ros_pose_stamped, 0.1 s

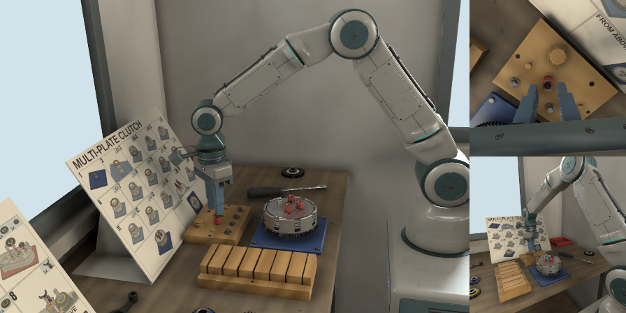R 573 90 890, 0 0 -100, 72 -70 0, 25. Base. Camera 230 1056 1402, 27 -90 -35, -96 -26 -6
pose: {position: {x: 0.5732, y: 0.0901, z: 0.8897}, orientation: {x: 0.922, y: 0.388, z: -0.002, w: 0.000}}
gripper: {position: 0.0250}
base: {forward: 0.0000, left: 0.0000, turn_left: 0.000}

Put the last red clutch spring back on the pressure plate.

pose: {position: {x: 0.5735, y: 0.0892, z: 0.8836}, orientation: {x: 0.922, y: 0.388, z: -0.001, w: -0.001}}
gripper: {position: 0.0252}
base: {forward: -0.0001, left: 0.0000, turn_left: 0.000}
